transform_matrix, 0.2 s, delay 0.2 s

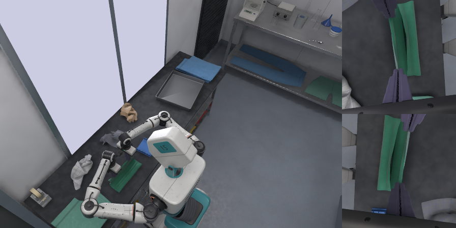R 447 -8 98, -1 0 -100, 100 4 -1, 1. L 441 143 100, 0 0 -100, -100 -4 0, 2. Base. Camera -202 532 1639, 33 -53 -78, -81 -58 6
right matrix: -0.040 0.999 -0.014 0.447 0.999 0.040 0.001 -0.008 0.002 -0.014 -1.000 0.098; gripper: 0.001
left matrix: 0.042 -0.999 -0.002 0.441 -0.999 -0.042 -0.002 0.143 0.002 0.003 -1.000 0.100; gripper: 0.002
base: 0.000 0.000 0.000

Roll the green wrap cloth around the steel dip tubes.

right matrix: -0.040 0.999 -0.019 0.409 0.999 0.040 -0.002 -0.009 -0.001 -0.019 -1.000 0.102; gripper: 0.000
left matrix: 0.042 -0.999 -0.008 0.403 -0.999 -0.042 0.001 0.143 -0.001 0.008 -1.000 0.104; gripper: 0.000
